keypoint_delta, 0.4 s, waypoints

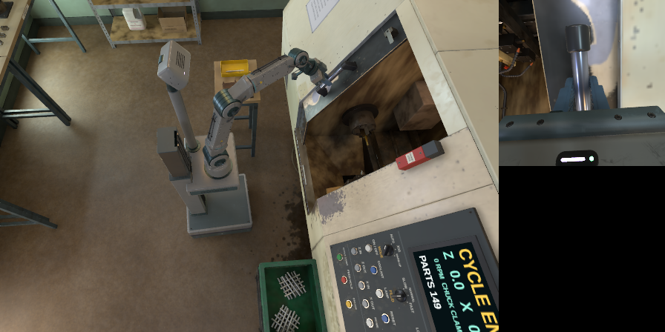R 382 1047 920, 75 66 4, -6 1 100, 22. Base. Camera 1545, 1 91 42, 100 -1 0

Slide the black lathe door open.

R502500500502500485497500522 B500500499
